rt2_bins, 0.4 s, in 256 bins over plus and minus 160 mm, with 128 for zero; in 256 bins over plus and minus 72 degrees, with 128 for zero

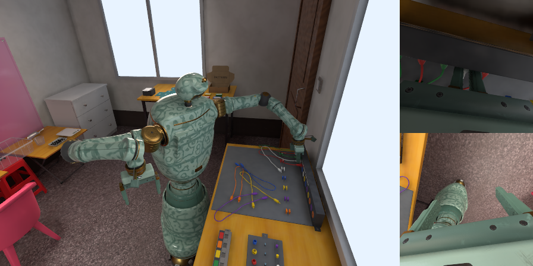R 296 -428 259, 0 1 -100, -36 -93 -1, 110. L 539 472 44, 12 7 -99, 51 -86 -1, 12. Base. Camera 903 -695 860, -63 61 -48, 71 70 -5

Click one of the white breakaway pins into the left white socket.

0 128 128 128 128 128 128 0 126 127 128 128 129 128 255 128 128 128
